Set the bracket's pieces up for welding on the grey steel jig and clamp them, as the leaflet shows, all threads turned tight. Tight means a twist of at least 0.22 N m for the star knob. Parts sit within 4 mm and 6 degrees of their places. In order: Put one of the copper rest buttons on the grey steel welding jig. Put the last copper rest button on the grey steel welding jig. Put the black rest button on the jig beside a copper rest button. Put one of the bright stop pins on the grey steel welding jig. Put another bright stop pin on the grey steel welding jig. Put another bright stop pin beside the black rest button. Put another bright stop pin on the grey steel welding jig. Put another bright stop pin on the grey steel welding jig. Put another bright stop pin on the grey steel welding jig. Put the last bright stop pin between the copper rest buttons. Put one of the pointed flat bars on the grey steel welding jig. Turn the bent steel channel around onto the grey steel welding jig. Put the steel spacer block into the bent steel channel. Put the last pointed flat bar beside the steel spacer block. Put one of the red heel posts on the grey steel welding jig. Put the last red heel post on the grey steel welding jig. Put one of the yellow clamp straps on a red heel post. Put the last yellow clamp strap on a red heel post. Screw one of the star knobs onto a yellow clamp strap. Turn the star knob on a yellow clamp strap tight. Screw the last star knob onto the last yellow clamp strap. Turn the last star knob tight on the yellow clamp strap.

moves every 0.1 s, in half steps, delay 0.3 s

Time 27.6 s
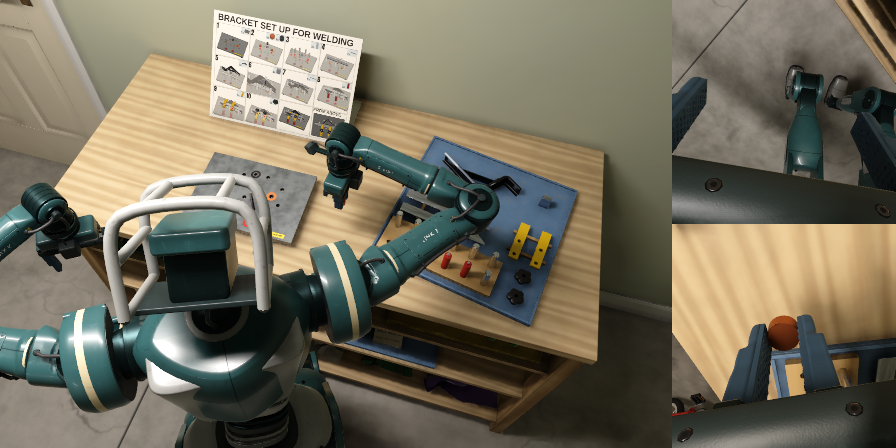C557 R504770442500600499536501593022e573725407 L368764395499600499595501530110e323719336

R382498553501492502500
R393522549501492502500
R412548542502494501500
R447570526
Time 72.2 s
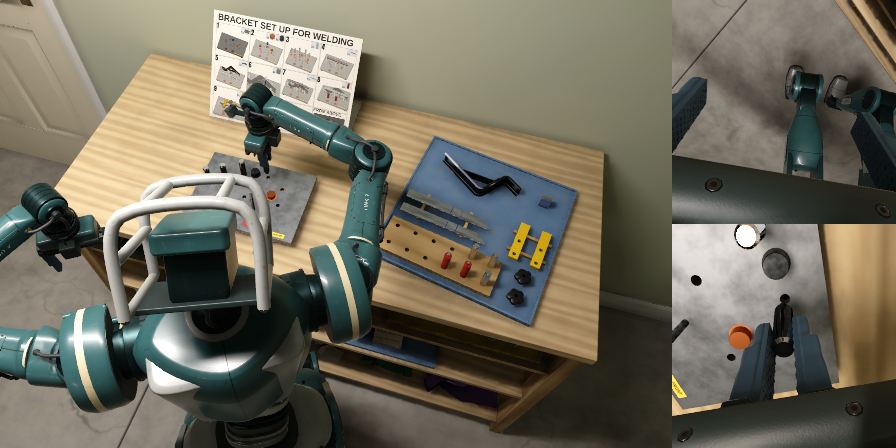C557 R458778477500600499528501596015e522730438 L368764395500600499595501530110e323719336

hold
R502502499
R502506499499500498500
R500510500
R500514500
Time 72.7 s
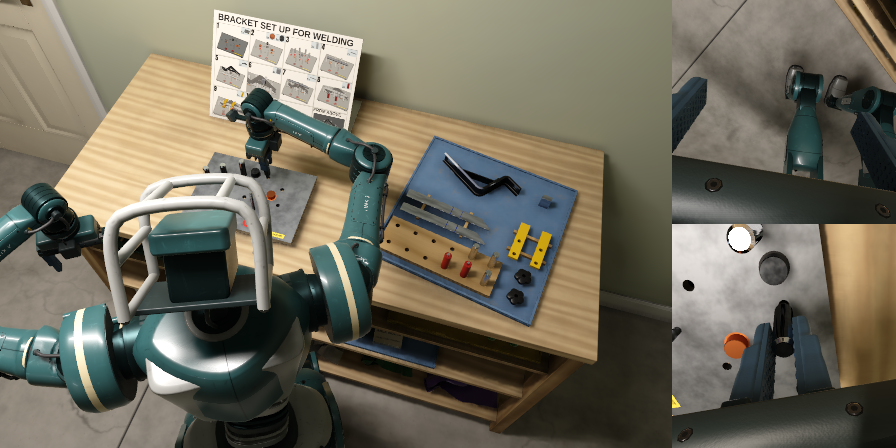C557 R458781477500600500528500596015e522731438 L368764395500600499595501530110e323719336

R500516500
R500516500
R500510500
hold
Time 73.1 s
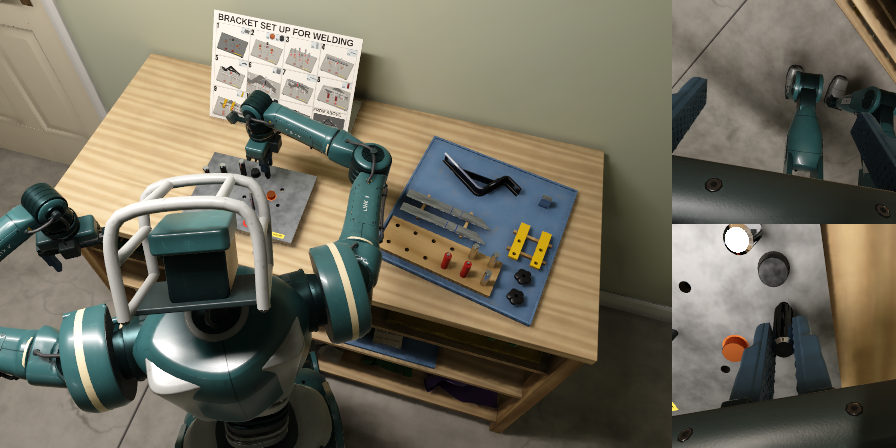C557 R458783477501600499528500596015e522732438 L368764395500600499595501530110e323719336

hold
R501502502500500500510
hold
R500502500
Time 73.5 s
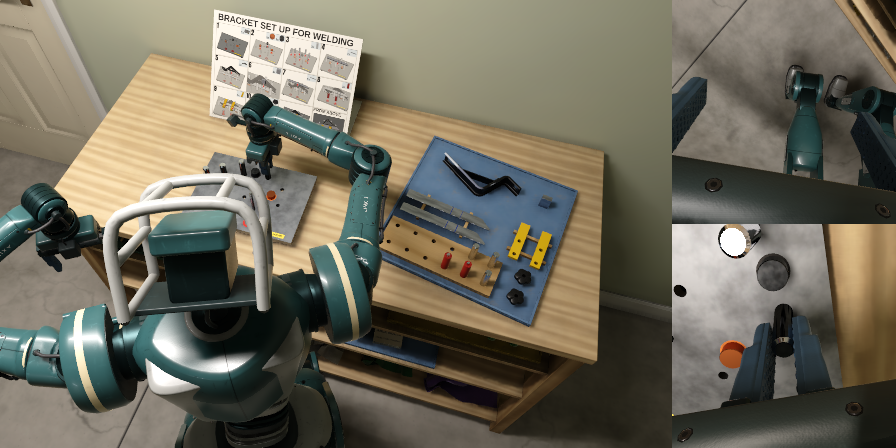C557 R458785477501600499528500596015e522733438 L368764395500600499595501530110e323719336

hold
hold
hold
R502482499
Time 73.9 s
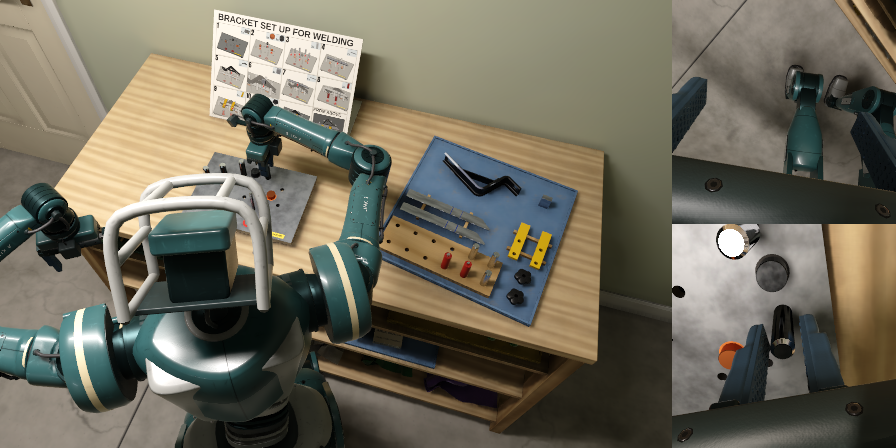C557 R458785477501600499528500596025e522733438 L368764395500600499595501530110e323719336

R506462498
R521444492
R541440482500502500503
R572456469500504500500
R597480455498504501500
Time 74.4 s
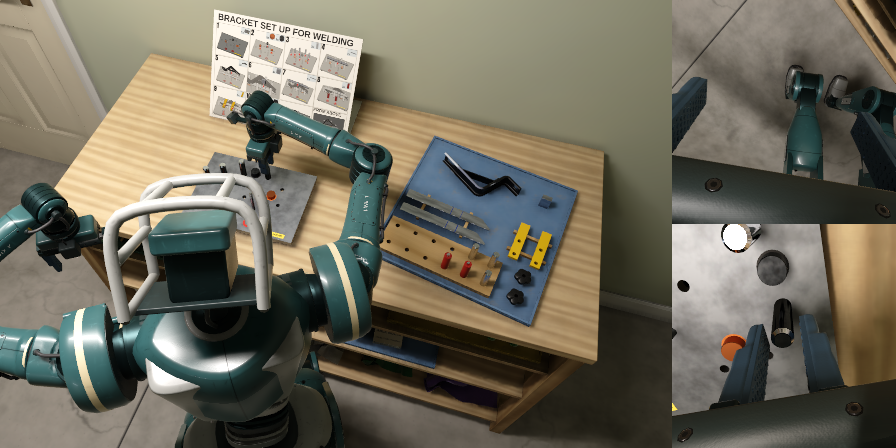C557 R459781477501600500528500596025e523731438 L368764395500600499595501530110e323719336

R611496452498504501500
R614502449498504501500
R614504449498506499500
R616506448499506498500
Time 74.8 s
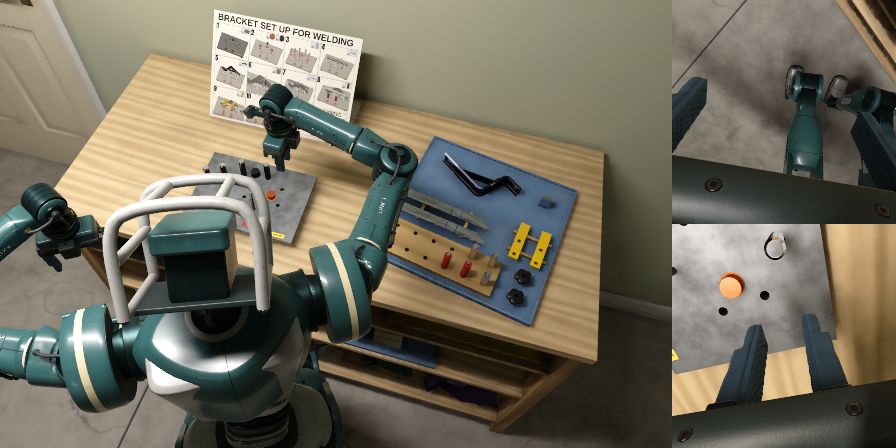C557 R473772470500600500530500595028e538728434 L368764395500600499595500530110e323719336

R616506448500504500500
R614504449498504501500
R614504449498506499500
R614506449498506499500
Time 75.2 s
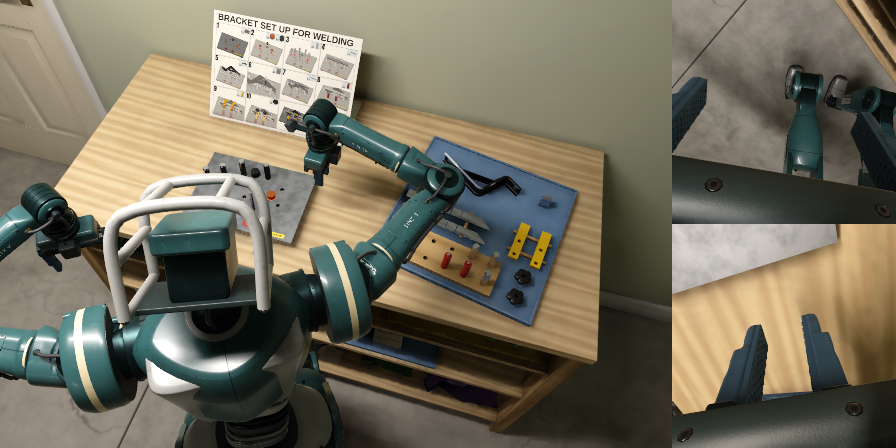C557 R498772459500600500534500594028e561728419 L368764395500600499595500530110e323719336

R616506448498504501500
R614504449500504500500
R612504449499504498500
R613502451499504498500e524488389
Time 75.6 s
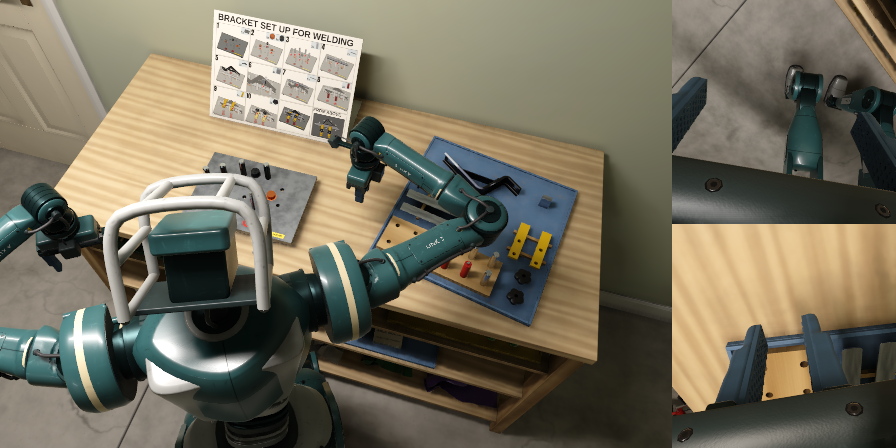C557 R523773447500600499537500593028e578727397 L368764395500600499595500530110e323719336

R614504449498506501500e515496392
R614504449498506501500
R614504449500506500500
R612504449
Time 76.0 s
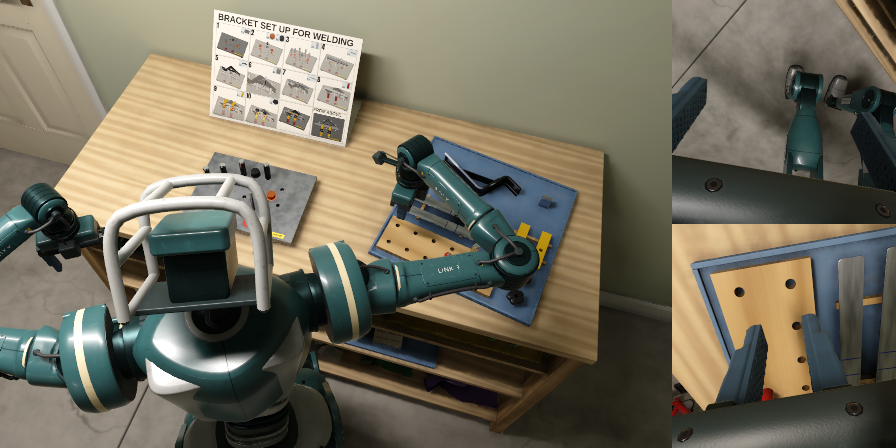C557 R548774436500600500540500592028e586723372 L368764395500600499595501530110e323719336

R609506452499504498500e491496432
R598512457499504498500e491504448
R565528471499504498500
R533546484
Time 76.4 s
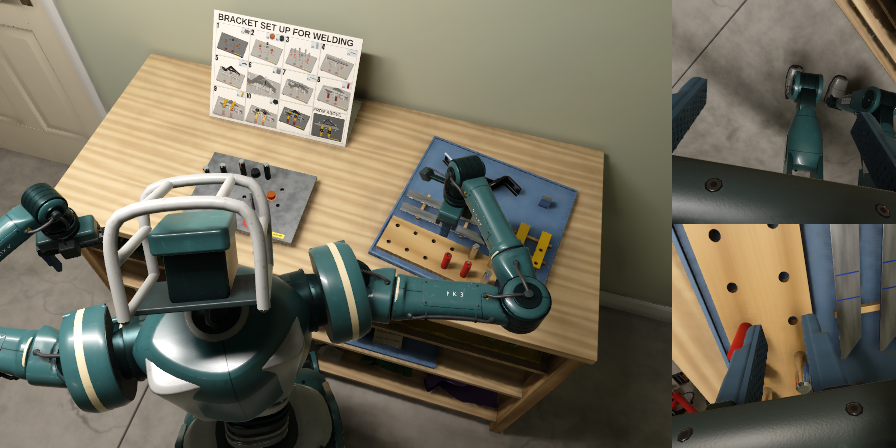C557 R573775424499600500544501590028e586721351 L368764395500600499595501530110e323719336

R513546494
R504536499
R500520500
hold
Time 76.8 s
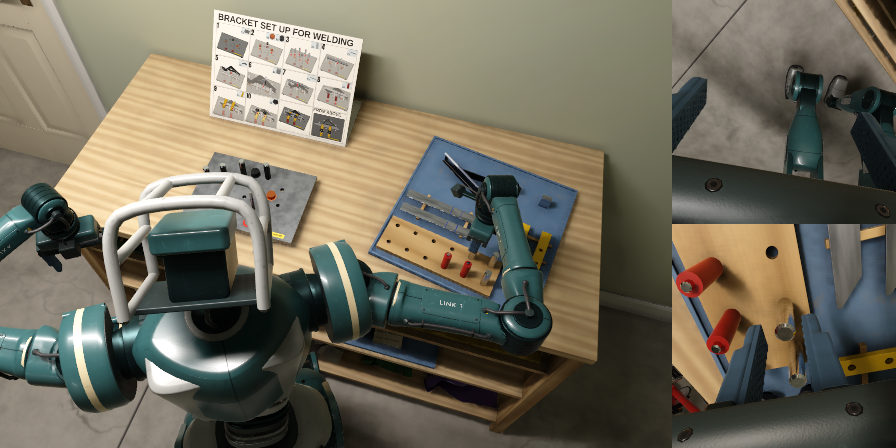C557 R588781417500600499546501589028e585721343 L368764395500600499595501530110e323719336

R498500501
hold
hold
hold
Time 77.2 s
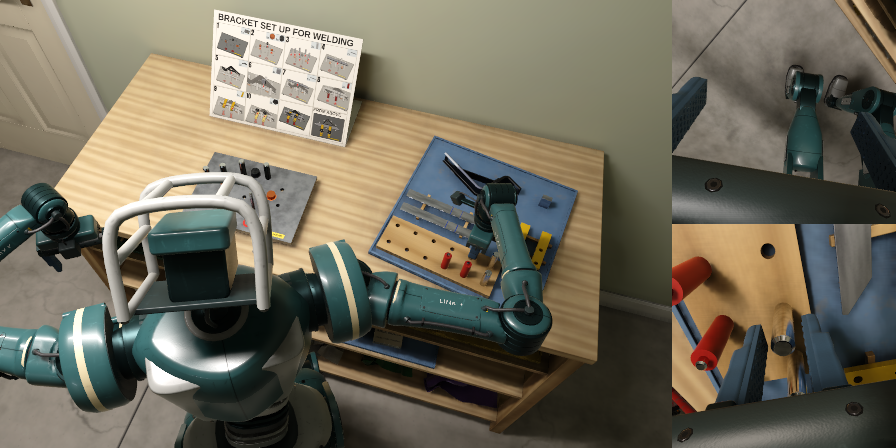C557 R588786417500600499546501589028e585721343 L368764395500600499595501530110e323719336

R500500500500500500472
hold
hold
hold
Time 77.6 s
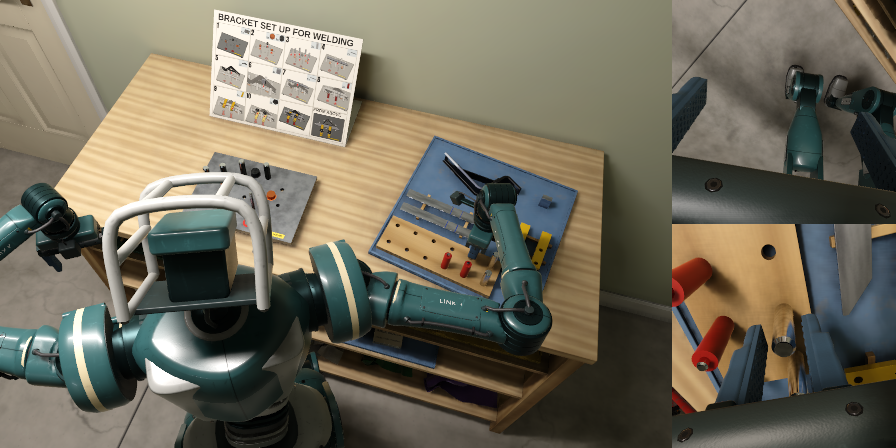C557 R588786417500600499546501589026e585721343 L368764395500600499595501530110e323719336

hold
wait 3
R500482500
R500460500
R497434503e499500498
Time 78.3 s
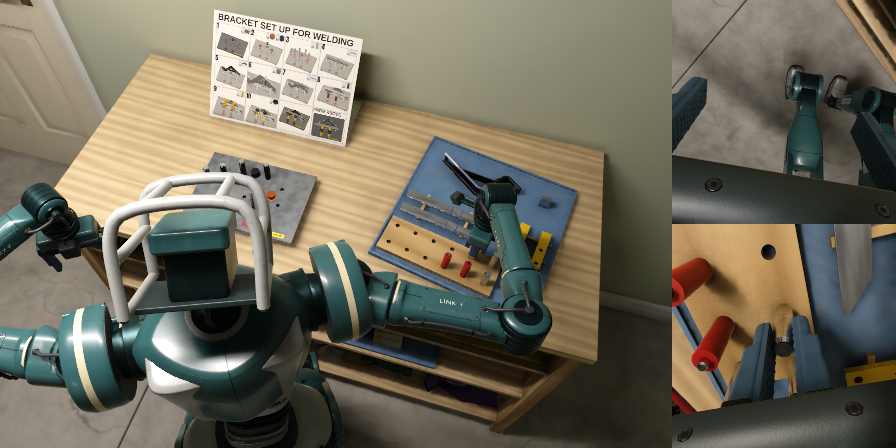C557 R588786417500600499546501589015e585721343 L368764395500600499595501530110e323719336

R489420505e501500502
R463422515500498500500e504498520
R431434528498496501500
R405460540498494501500
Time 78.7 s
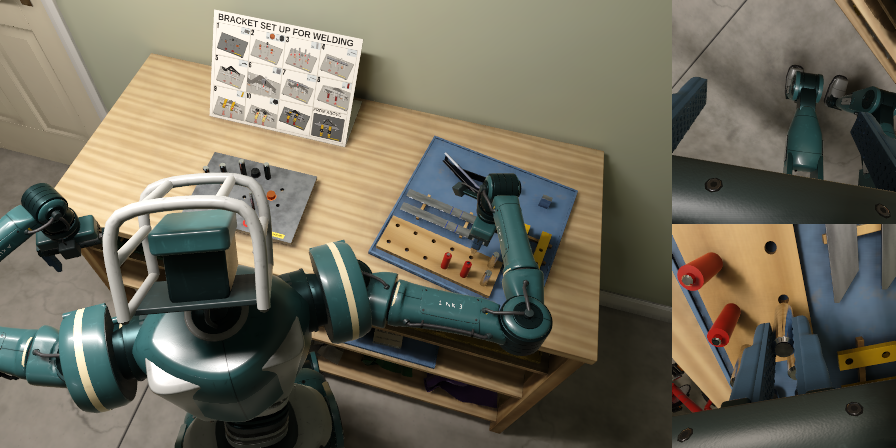C557 R588775418500600500546500589015e585721343 L368764395500600499595501530110e323719336

R390484546500494500500
R384496546501496502500
R382496546501496502500
R385496548501494502500
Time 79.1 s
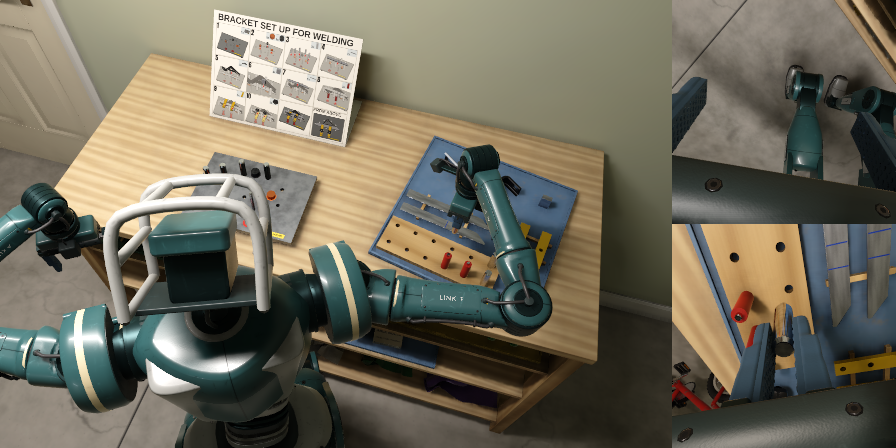C557 R572764424501600499543501590015e586720351 L368764395500600499595501530110e323719336

R385496548501494502500
R382496546500494500500
R384496546500494500500
R385496548501494502500e451520620
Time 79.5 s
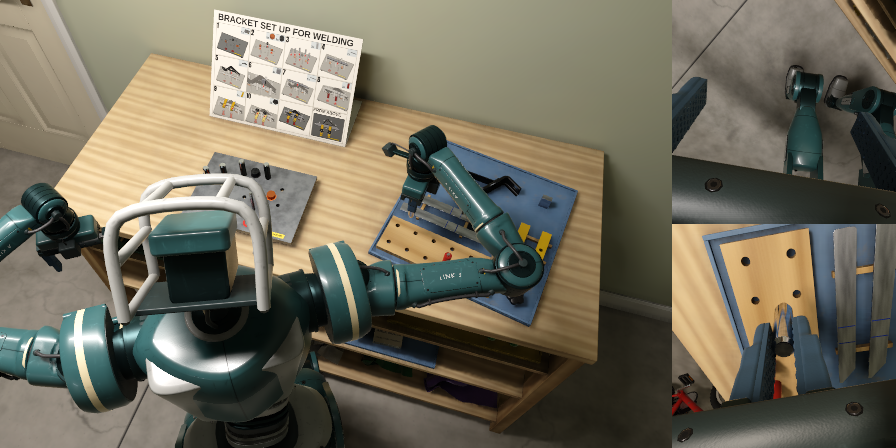C557 R546763435500600499540501592015e587721370 L368764395500600499595501530110e323719336

R385496548501494502500e441512615
R382496546e428508610
R382494546502494499500e417510603
R384496546e412506592
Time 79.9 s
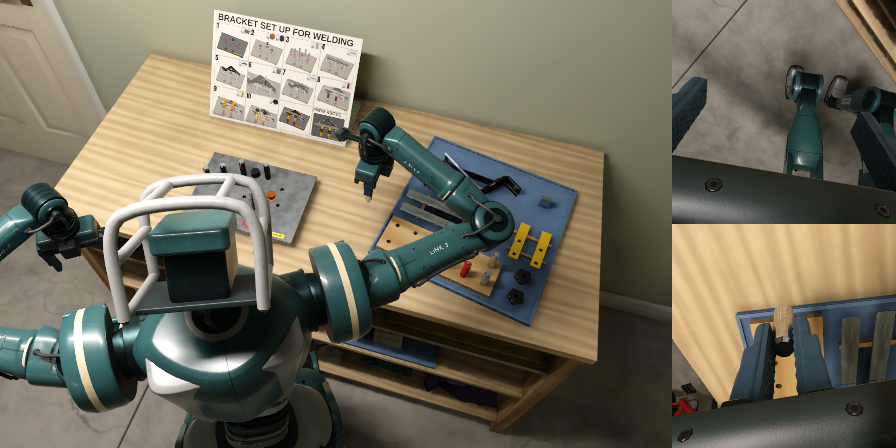C557 R521762445500600499535501594015e579726397 L368764395500600499595501530110e323719336

R384496546501494502500e409490580
R384496546501494502500e404482571
R387500547502494501500e403488559
R401526541502494501500e415500545
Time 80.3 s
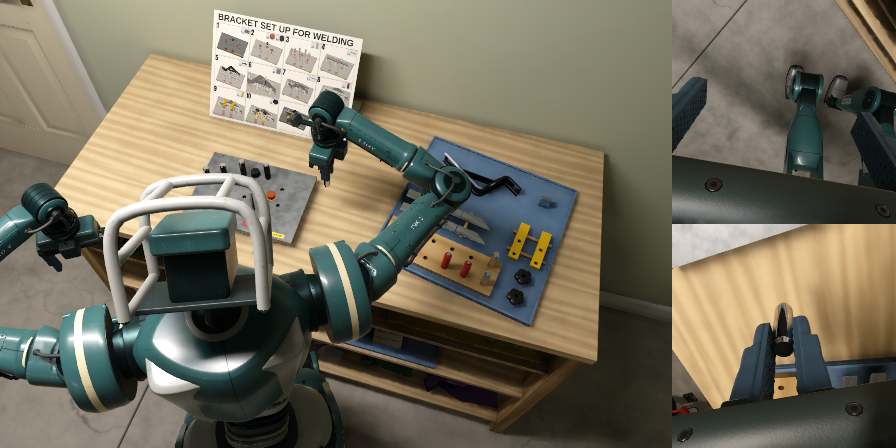C557 R495761456501600499532501595015e561728420 L368764395500600499595501530110e323719336

R421556531
R456572519
R484576509
R501562502500498500500
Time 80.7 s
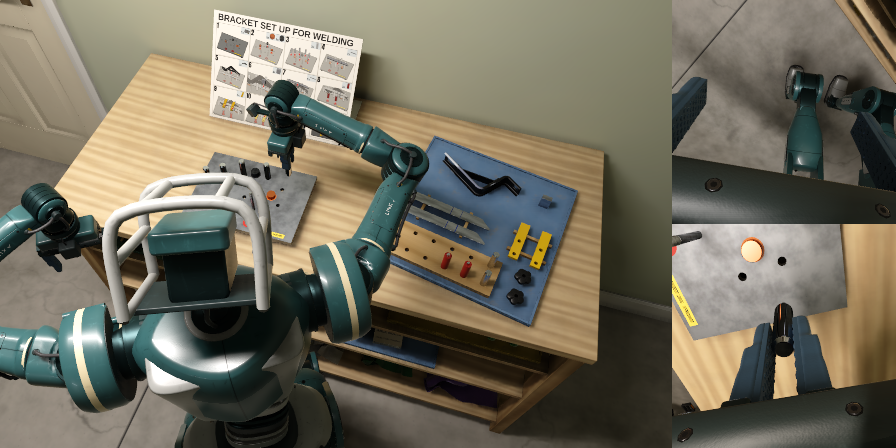C557 R472765465500600499528501596015e540725433 L368764395500600499595501530110e323719336

R502542501
R502520501
R502506499
hold
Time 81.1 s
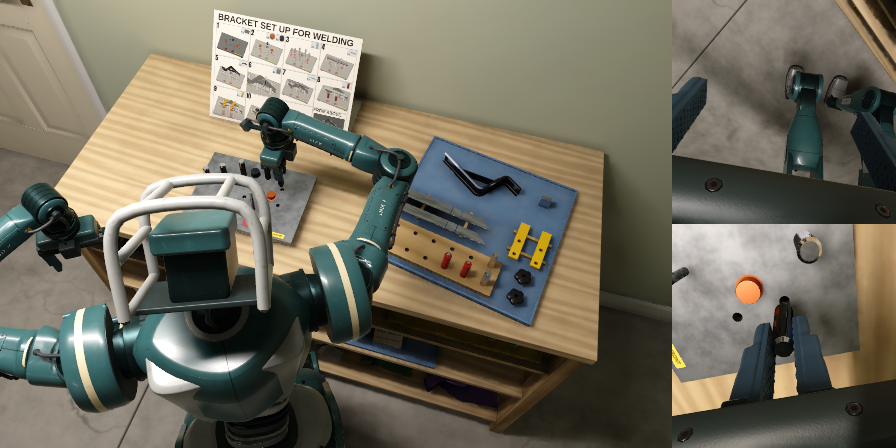C557 R468779467500600499527501596015e535732435 L368764395500600499595501530110e323719336

hold
R500504500
R500506500500502500500
R500510500
R500512500
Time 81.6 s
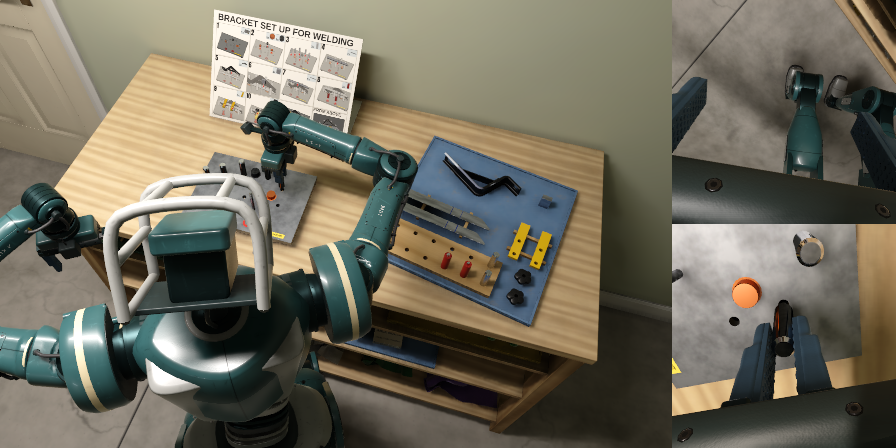C557 R469781467500600499527501596015e536733434 L368764395500600499595501530110e323719336

R500516500
R500516500
R500510500
hold
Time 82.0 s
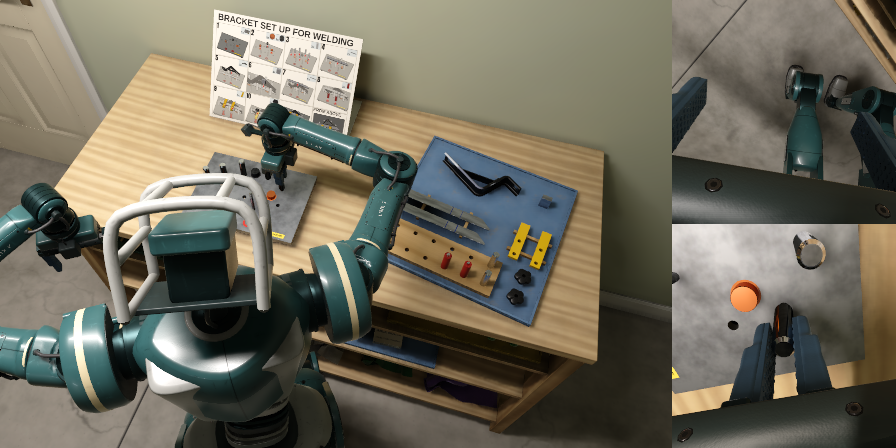C557 R469783467500600499528501596015e536734434 L368764395500600499595501530110e323719336

hold
R500502500500500500510
hold
hold
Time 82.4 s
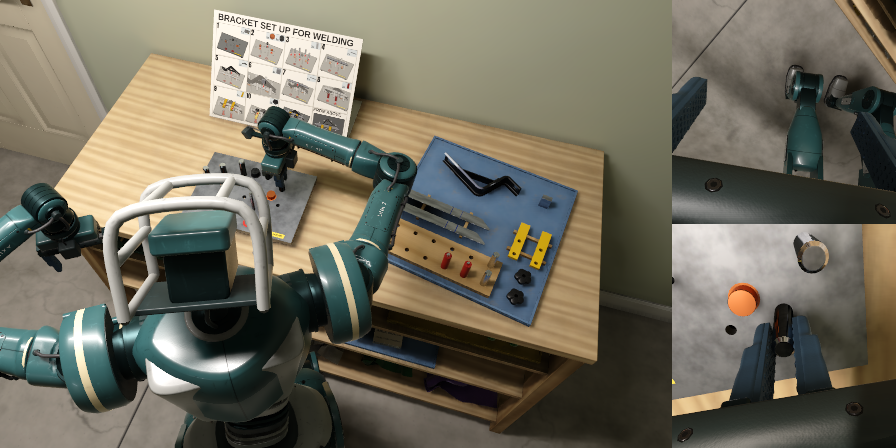C557 R469785467500600499528501596015e536735434 L368764395500600499595501530110e323719336

hold
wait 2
R502482499
R506462498
R521444492
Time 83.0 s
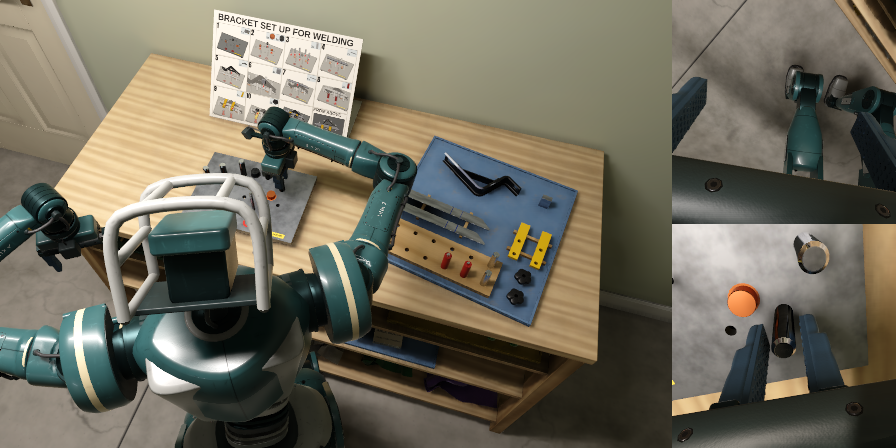C557 R469785467500600499528501596025e536735434 L368764395500600499595501530110e323719336

R541440482500502500503
R573456471500504500500
R599480459500504500500
R612496453500506500500
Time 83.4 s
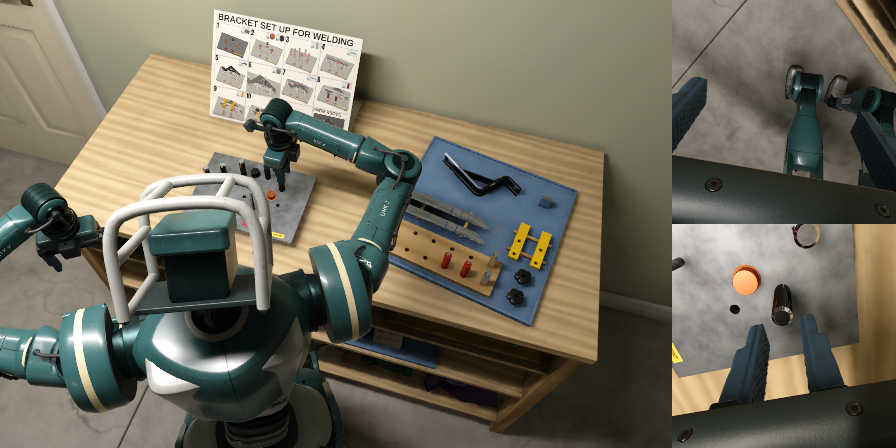C557 R472776465500600500528500596025e538732434 L368764395500600499595501530110e323719336

R613502453498506501500
R615504452498504501500
R617506452498504501500
R615506452499504498500
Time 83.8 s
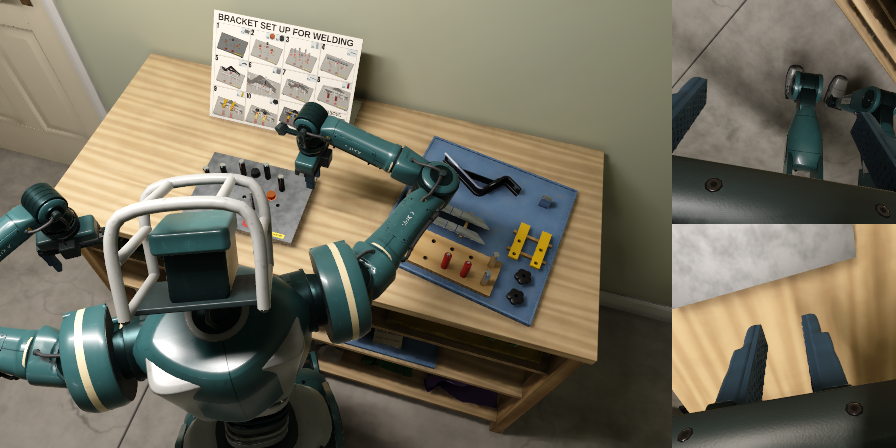C557 R493772456500600500532500595028e556729424 L368764395500600499595501530110e323719336

R613504453499506498500
R615504452
R615504452498504501500
R615504452498506501500
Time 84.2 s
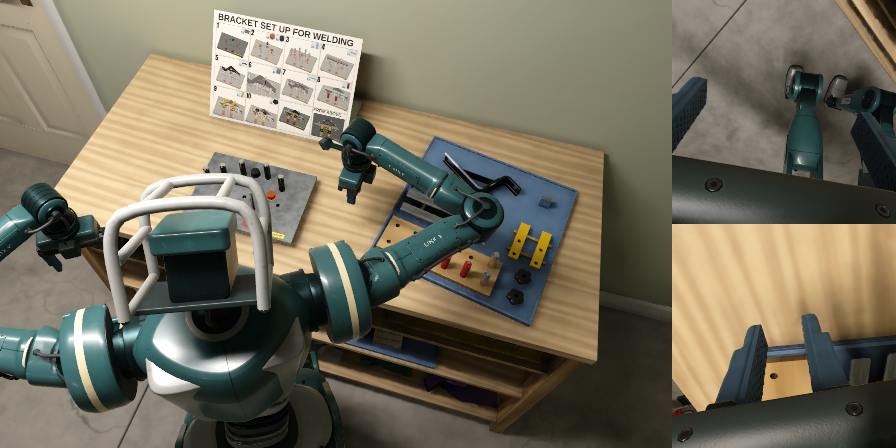C557 R518773446500600500535500594028e575728403 L368764395500600499595500530110e323719336

R615504452499506498500e523486385
R615504452499504498500
R614504455500504500500
R614504455500506500500
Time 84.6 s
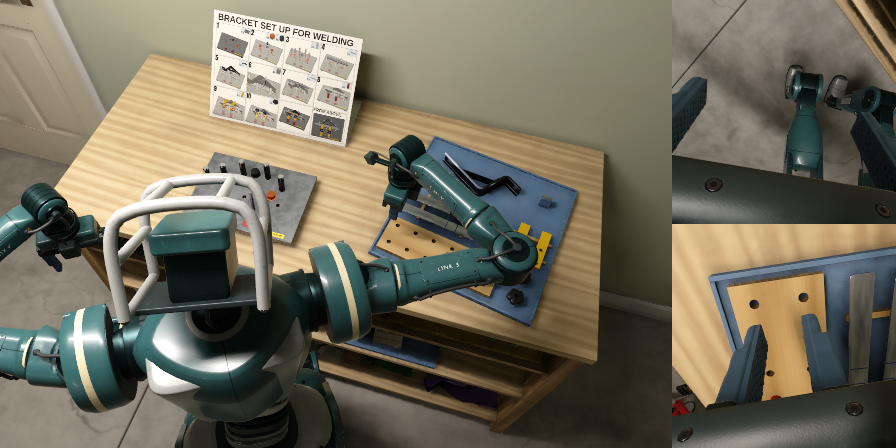C557 R543774435499600499539501592028e586722377 L368764395500600499595501530110e323719336

R615504452499506498500e492494421
R615504450499504498500e490500428
R613504453500504500500e488496445
R608506457500504500500e489498455
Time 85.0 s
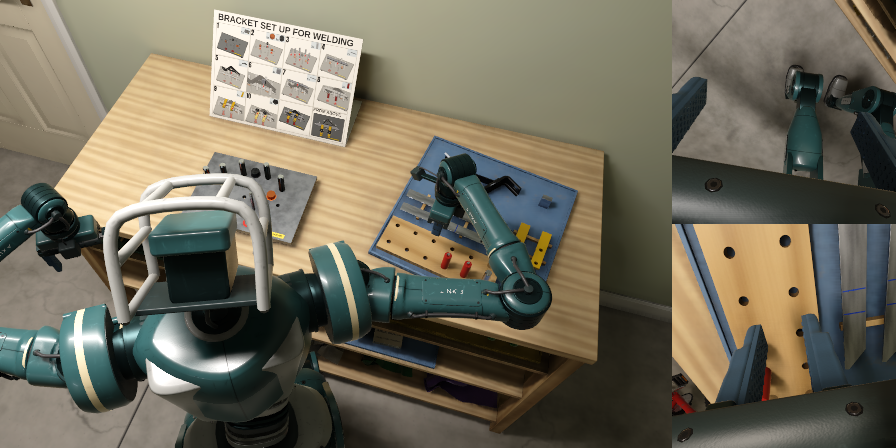C557 R568774425499600500542501591028e587720354 L368764395500600499595501530110e323719336

R597510460499504498500
R565528473499504498500
R534546486
R513546496
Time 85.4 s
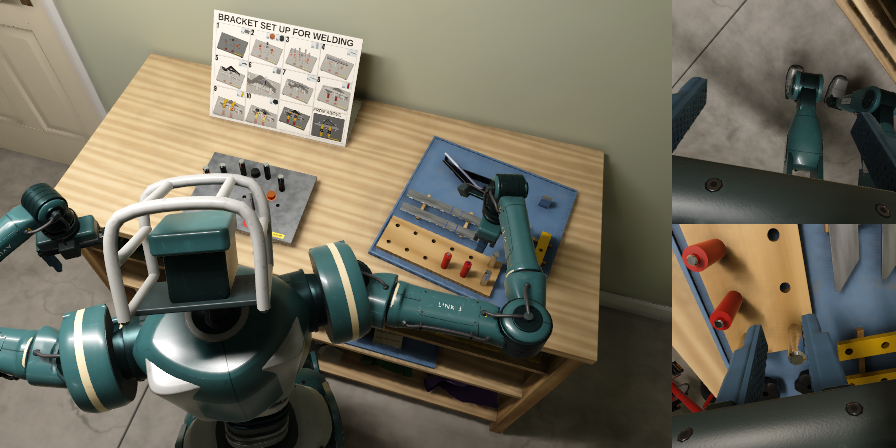C557 R592776415499600500545500589028e584719341 L368764395500600499595501530110e323719336

R502536499
R498520501
hold
hold
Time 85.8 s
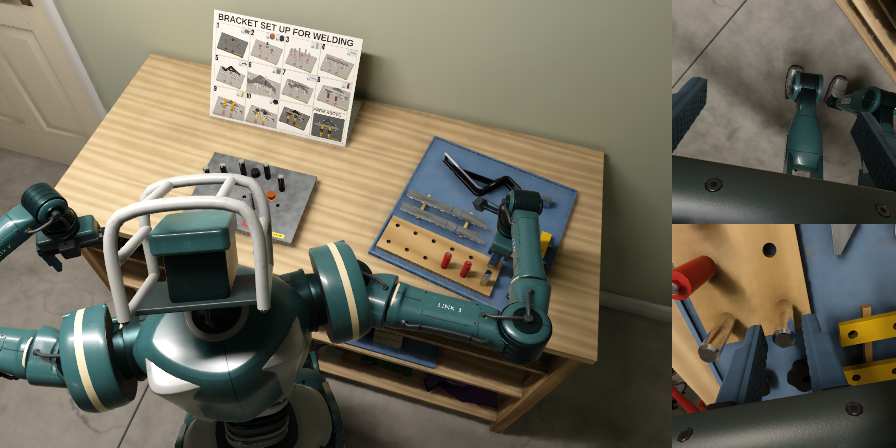C557 R599784412499600500546501589028e584720339 L368764395500600499595501530110e323719336

hold
R500500500500500500472
hold
hold
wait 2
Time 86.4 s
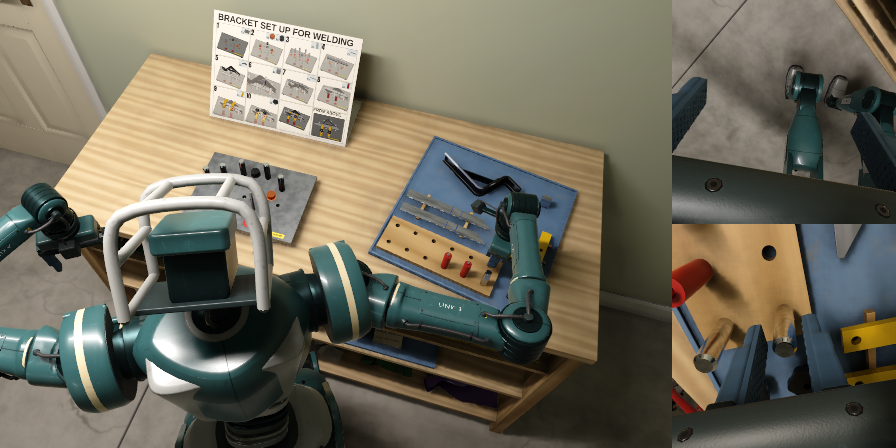C557 R599786412500600500546500589026e584720339 L368764395500600499595501530110e323719336

hold
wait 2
R500480500e500502500
R500456500e499500496
R494430502e499496496
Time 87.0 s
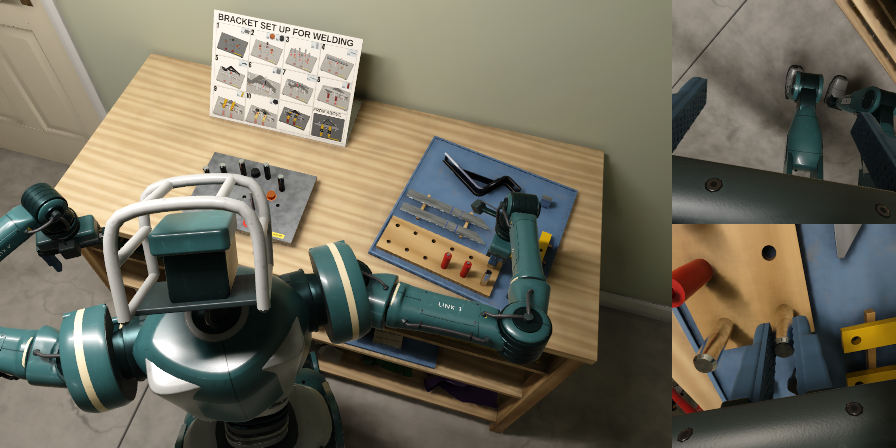C557 R599786412500600500546500589015e584720339 L368764395500600499595501530110e323719336

R485416504
R454422515500498500500
R418438526498496501500
R392464535498494501500
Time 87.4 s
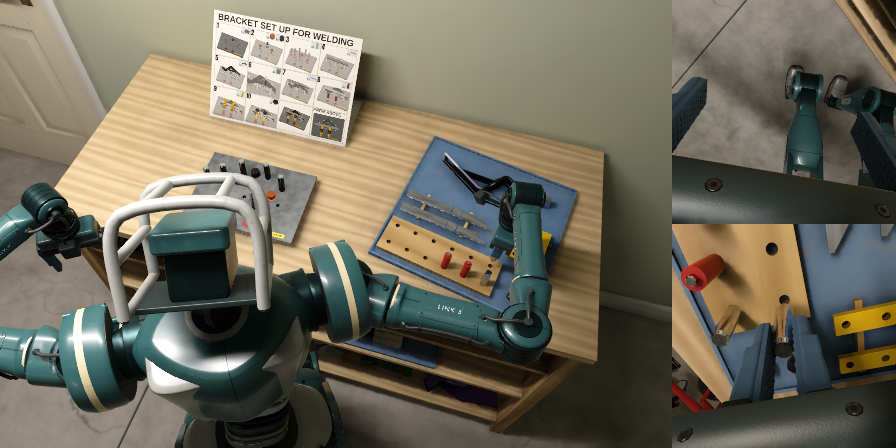C557 R598775412500600500546500589015e583720338 L368764395500600499595501530110e323719336

R380488539500494500500e511504545
R374496540500494500500e513510559
R374496540501496502500e511512576
R372496541501496502500
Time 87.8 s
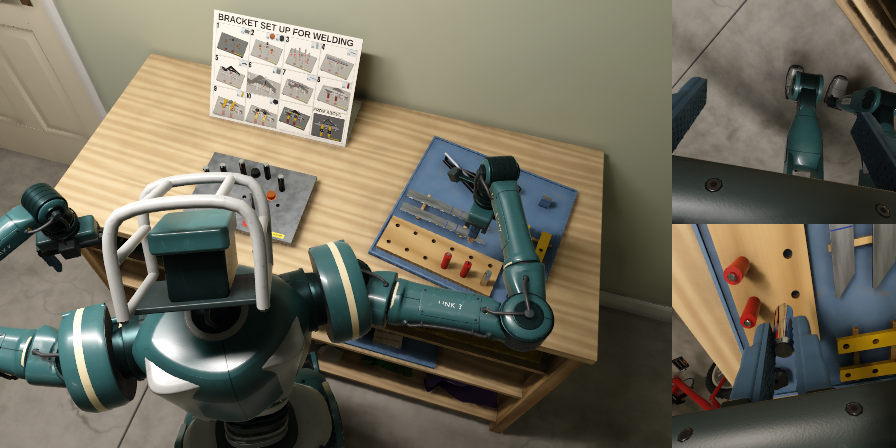C557 R580764418500600499543501590015e584717343 L368764395500600499595501530110e323719336

R374496540501494502500
R374496538501494502500
R374496538501494502500
R374496540500494500500
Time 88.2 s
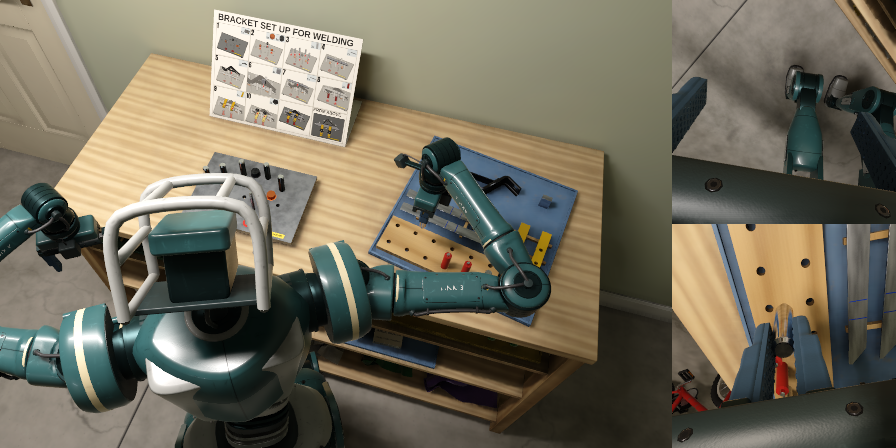C557 R552763427500600500540500592015e587719359 L368764395500600499595501530110e323719336

R374496540500494500500
R374496538
R374496538501496502500e421522625
R374496538500494500500e408514616
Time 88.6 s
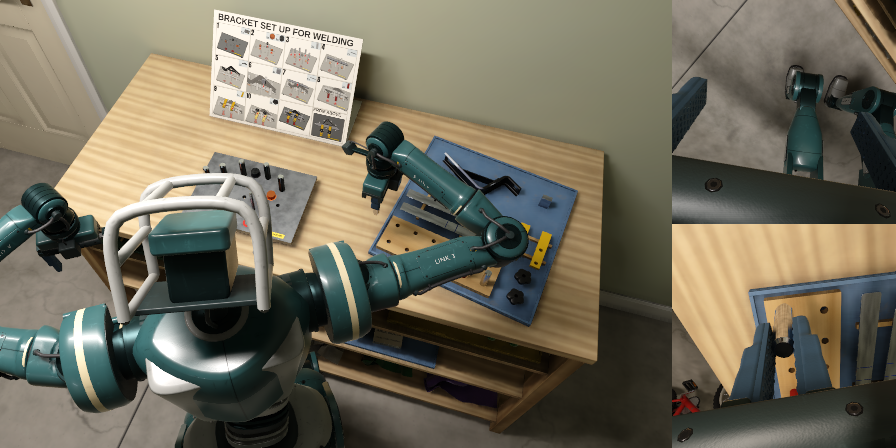C557 R525762436501600499536500593015e583724387 L368764395499600499595501530110e323719336

R374496538500494500500e404494600
R372496539501494502500e400474587
R376498540501494502500e401464568 Le500498500
R390522536501494502500e405478554
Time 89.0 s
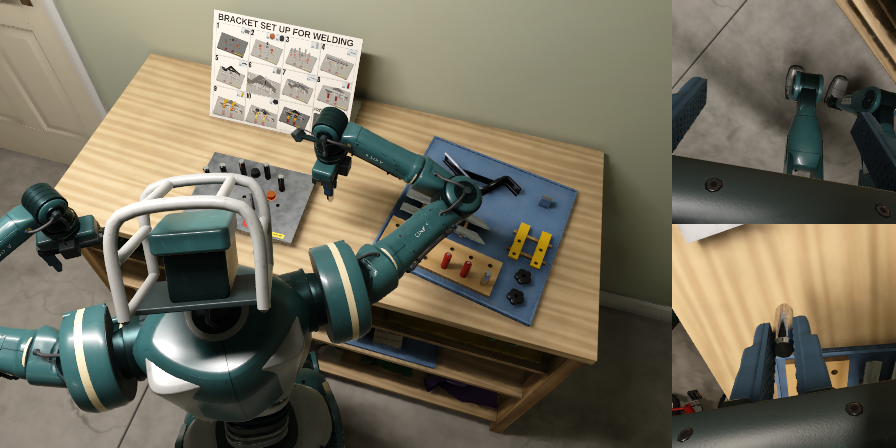C557 R497761444501600499532501595015e566729415 L368764395499600499595501530110e323719336

R407548531e424502539
R443570518502498501500e456520521
R477580507
R497566503501498502500
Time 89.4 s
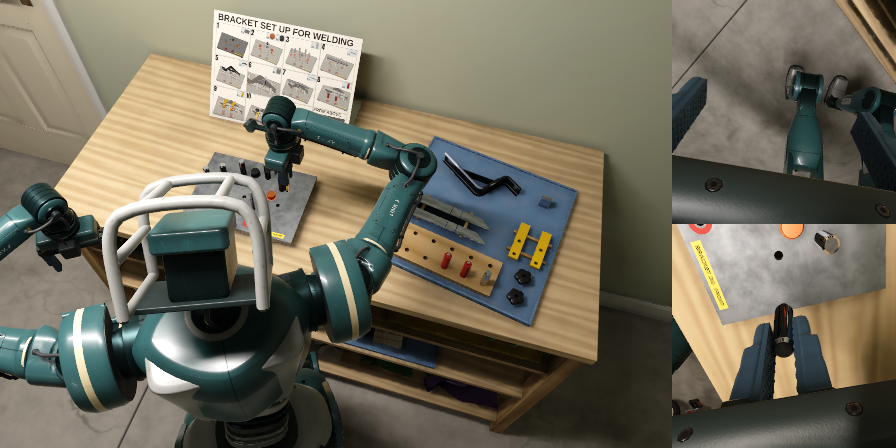C557 R472764452501600499528501596015e544724431 L368764395500600499595501530110e323719336

R502544501
R502524499
hold
hold
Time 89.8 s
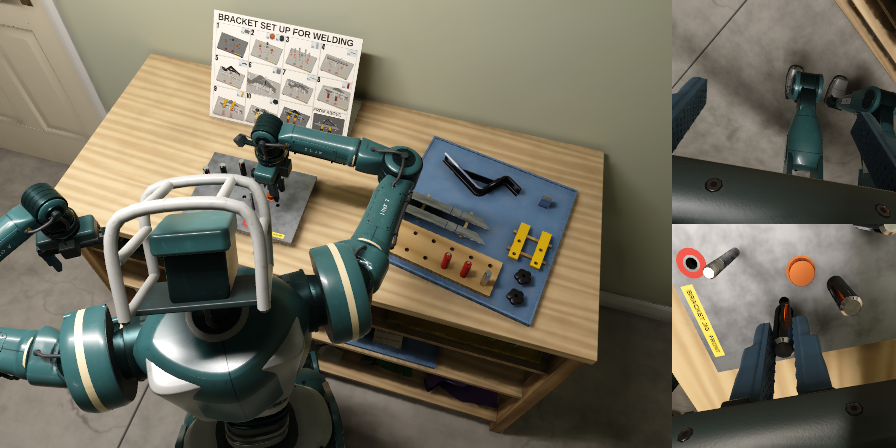C557 R466779454500600499527501596015e538729434 L368764395500600499595501530110e323719336

hold
R502502501
R502506501
R500510500
R500512500
R500514500
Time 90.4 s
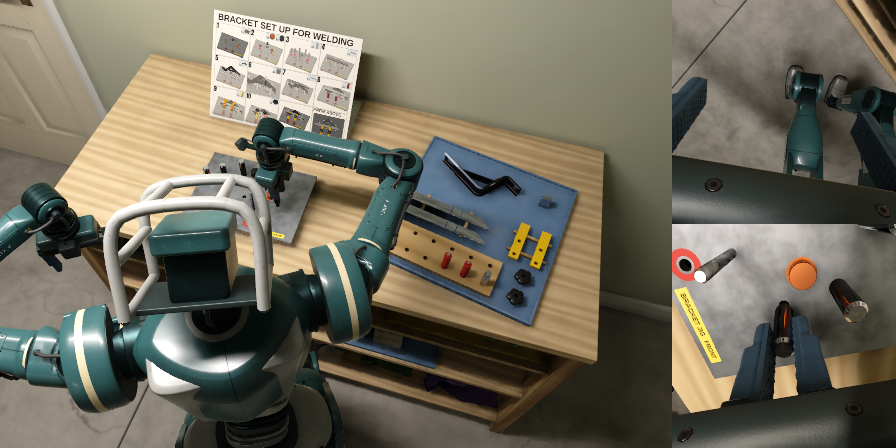C557 R467781454500600499527501596015e538730433 L368764395500600499595501530110e323719336

R500518500
hold
R500502500
hold
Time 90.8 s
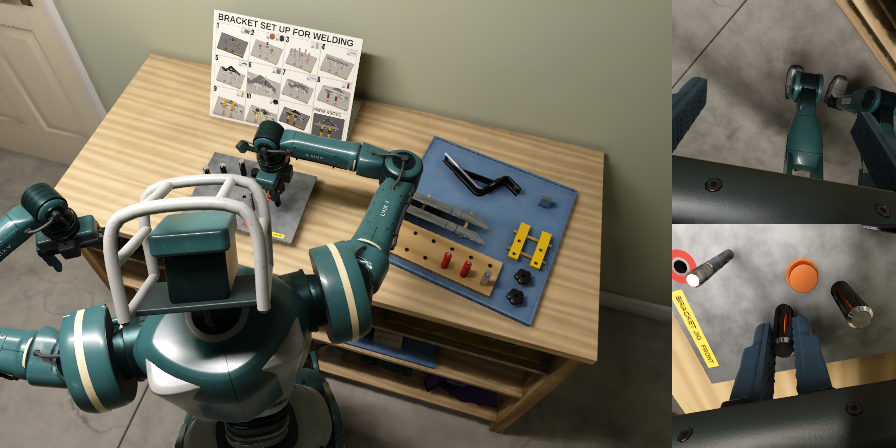C557 R467784454500600499527501596015e539732433 L368764395500600499595501530110e323719336

hold
R500500500500500500510
hold
hold
hold
